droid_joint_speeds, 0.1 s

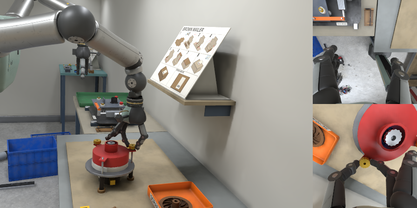R joints 108 33 -124 92 -66 14 10, 574 -231 156, 1 0 -100, -74 68 -1, 23, tips 0 -21 145, 23 98 133, 0 19 147, -23 99 132. L joints -8 132 7 126 -60 30 -130, 399 392 312, 0 0 -100, 0 -100 0, 126, tips 0 76 145, 23 -74 147, 0 -74 147, -23 -74 147. Torso joints 825. Base. Camera 372 -1280 572, 25 94 -23, 97 -24 8

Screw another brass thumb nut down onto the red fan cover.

[-0.22, 0.08, 0.35, -0.09, -0.28, -0.15, 1.80, 0.95, 0.000, 0.057, -0.027, 0.000, -0.026, 0.027, 0.000, -0.092, -0.037, 0.000, -0.026, 0.025, 0.00, 0.00, 0.00, 0.00, 0.00, 0.00, 0.00, 0.00, 0.000, 0.000, 0.000, 0.000, 0.000, 0.000, 0.000, 0.000, 0.000, 0.000, 0.000, 0.000, 0.000, 0.000, 0.000, 0.00]
